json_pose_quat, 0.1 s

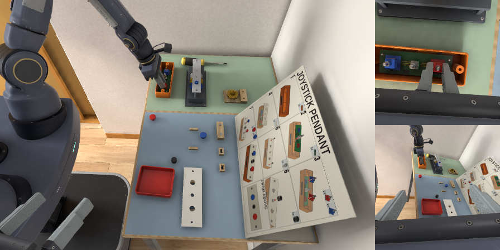R 330 -191 1121, 32 89 -32, 90 -18 40, 110. L 427 378 835, 35 -1 -94, -2 -100 1, 15. Base. Camera 543 -301 1524, -1 57 -82, 100 4 1
{"right": {"position": [0.330, -0.191, 1.121], "rotation": [0.224, -0.545, -0.601, -0.539], "gripper": 0.110}, "left": {"position": [0.427, 0.378, 0.835], "rotation": [0.005, 0.984, -0.011, 0.177], "gripper": 0.015}, "base": [0.000, 0.000, 0.000]}

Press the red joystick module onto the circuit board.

{"right": {"rotation": [0.224, -0.545, -0.601, -0.540]}, "left": {"position": [0.426, 0.378, 0.835], "gripper": 0.030}}
